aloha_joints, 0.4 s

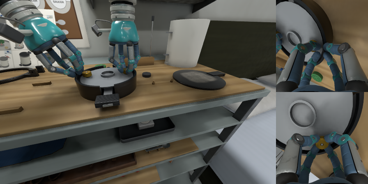R joints 107 15 -98 67 114 -72 130, 478 39 62, 0 1 -100, 46 -89 -1, 16, tips 0 -15 122, 15 0 122, 0 15 122, -15 0 122. L joints 88 70 -89 115 -78 49 -152, 442 182 67, 11 -41 -91, -84 44 -31, 13, tips 0 13 123, 13 0 123, 0 -13 123, -13 0 123. Torso joints 410. Base. Head 0 32. Camera 166 0 165, 85 0 -52, 0 -100 0
[1.535, 1.222, -1.555, 2.011, -1.365, 0.862, -2.656, 0.10, 0.000, 0.013, 0.123, 0.013, 0.000, 0.123, 0.000, -0.013, 0.123, -0.013, 0.000, 0.123, 1.873, 0.258, -1.718, 1.172, 1.996, -1.251, 2.269, 0.13, 0.000, -0.015, 0.122, 0.015, 0.000, 0.122, 0.000, 0.015, 0.122, -0.015, 0.000, 0.122, 0.410, 0.000, 0.000, 0.000, 0.000, 0.550]

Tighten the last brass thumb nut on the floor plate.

[1.525, 1.209, -1.560, 2.005, -1.371, 0.851, -2.653, 0.12, 0.000, 0.016, 0.125, 0.013, 0.000, 0.123, 0.000, -0.013, 0.123, -0.021, 0.000, 0.126, 1.864, 0.252, -1.716, 1.159, 1.997, -1.256, 2.256, 0.01, 0.000, 0.016, 0.097, -0.025, 0.000, 0.082, 0.000, -0.027, 0.080, 0.026, 0.000, 0.082, 0.410, 0.000, 0.000, 0.000, 0.000, 0.550]
